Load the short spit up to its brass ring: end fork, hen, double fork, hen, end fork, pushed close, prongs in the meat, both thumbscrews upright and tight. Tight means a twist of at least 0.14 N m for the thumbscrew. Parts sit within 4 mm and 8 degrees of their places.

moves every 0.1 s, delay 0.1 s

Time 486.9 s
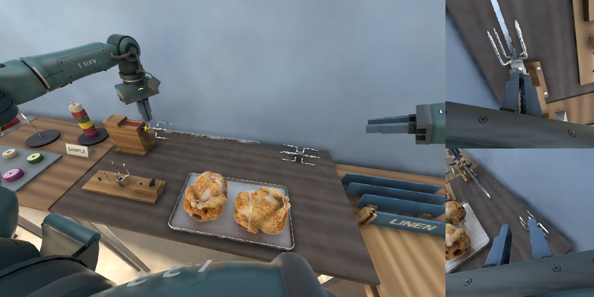C542 R596564343432546556564500577026e622567244 L435580378500600501424501435005e399531312

L498500501500555501500e501498501
L498500501500554501500
L498500501500551501527
L499500501500532501500
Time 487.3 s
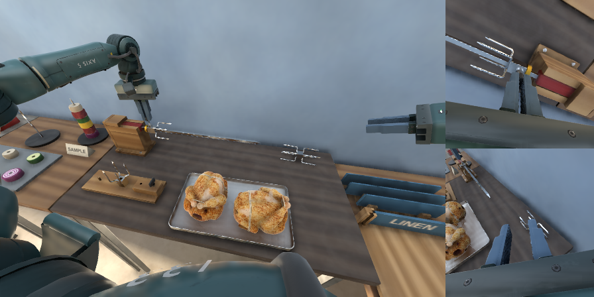C542 R596564343432546556564500577026e622567244 L435580378500600501400500509005e399531312

L499500501
hold
hold
hold
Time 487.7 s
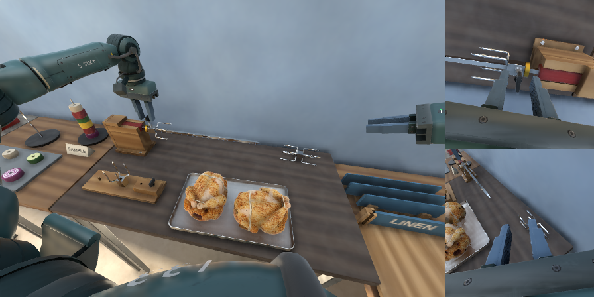C542 R596564343432546556564500577026e622567244 L434580378499600501404499527032e399531312

L500500500500496500500
L500500500500478499500
L500500500501458499500
L500500500501448500500
